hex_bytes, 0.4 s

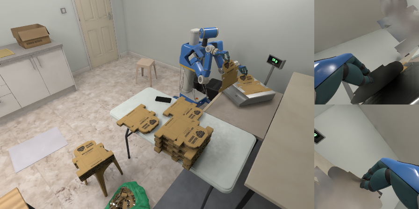R 683 700 1546, 47 70 -54, 45 -72 -53, 0, tips 15 37 125, 22 48 125, 3 49 126. L 979 933 1698, 22 56 -80, -15 83 54, 0, tips 15 -38 125, 22 -50 126, 4 -49 126. Base. Camera 1832, 0 63 78, 100 0 0

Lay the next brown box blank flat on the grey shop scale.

800800800800800800FFF80080080080080080080080080080499D8A5800800800FFF800800800800800800800800800800800800
